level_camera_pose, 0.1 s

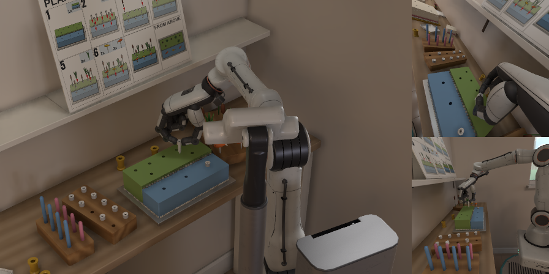R -79 1163 1595, -6 99 -10, -98 -4 20, 0, tips 25 51 154, 26 81 156, 9 64 89, -15 61 80, -32 60 72. Base. Camera 1292, 0 58 81, 100 0 0
R480791649494599490402496520000t500500500i500500500m500500500r500500500l500500500 B500500500

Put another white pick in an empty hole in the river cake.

R486793654495599490402497520000t501506497i501494497l501500500
